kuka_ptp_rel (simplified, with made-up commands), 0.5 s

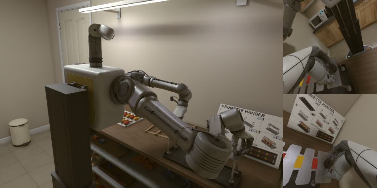R joints -26 73 12 122 42 -61 53, 444 -610 175, 0 0 -100, 91 -42 0, 35, tips 14 25 134, 26 76 135, 7 77 135, -11 44 71. L joints 88 -3 -76 66 120 -82 -87, 448 -245 175, 0 0 -100, 98 22 0, 35, tips 14 -25 135, 25 -76 135, 7 -76 135, -11 -44 71. Torso joints 874. Base. Camera -482 -765 691, 73 63 -27, 66 -75 2

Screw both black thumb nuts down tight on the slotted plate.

R: PTP_REL {A1 -5.97, A2 7.76, A3 3.39, A4 -5.48, A5 23.85, A6 17.65, A7 -32.91}
R: GRIP(21.1)
R: SET_thumb({thumb_x 0.8, thumb_y 7.7, thumb_z 0.2})
R: SET_index({index_x 0.2, index_y -9.9, index_z -0.2})
R: SET_middle({middle_x 0.0, middle_y -10.1, middle_z 0.0})
L: PTP_REL {A1 -0.01, A2 -0.03, A3 0.01, A4 -0.11, A5 0.00, A6 -0.05, A7 -0.07}
L: GRIP(13.7)
L: SET_thumb({thumb_x 1.7, thumb_y -8.6, thumb_z 0.6})
L: SET_index({index_x 0.2, index_y 14.1, index_z 0.1})
L: SET_middle({middle_x 0.0, middle_y 13.9, middle_z 0.0})
